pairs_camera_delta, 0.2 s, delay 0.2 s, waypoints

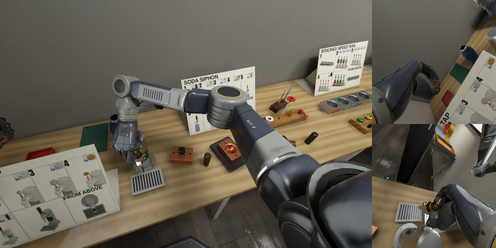R -177 108 581, -1 66 75, -10 74 -66, 14, tips 17 25 107, 17 65 108, 6 43 74, -10 40 66, -22 38 59. L -482 40 428, -21 42 88, -11 89 -45, 14, tips 14 -31 124, 24 -60 125, 7 -60 125, -10 -43 56, -22 -42 51. Base. Head -17 49. Camera 727, 0 -66 -75

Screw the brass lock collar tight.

R: position x=+0 y=-1 z=+2 rotation rx=+0.6 ry=+11.4 rz=+12.1 grip=-14 thumb thumb_x=+1 thumb_y=+9 thumb_z=-4 index index_x=+2 index_y=-8 index_z=-5 middle middle_x=+0 middle_y=+0 middle_z=-4 ring ring_x=+0 ring_y=+0 ring_z=-4 little little_x=+1 little_y=+1 little_z=-3 | L: position x=+0 y=+0 z=+0 rotation rx=+0.0 ry=+0.4 rz=+0.1 grip=-14 thumb thumb_x=+1 thumb_y=-10 thumb_z=-3 index index_x=-1 index_y=+6 index_z=-2 middle middle_x=-1 middle_y=+5 middle_z=-2 ring ring_x=+1 ring_y=+1 ring_z=+1 little little_x=+1 little_y=+1 little_z=+1 | base forward=+0 left=+0 turn_left=+0.0 | head pan=+0.1 tilt=-0.1
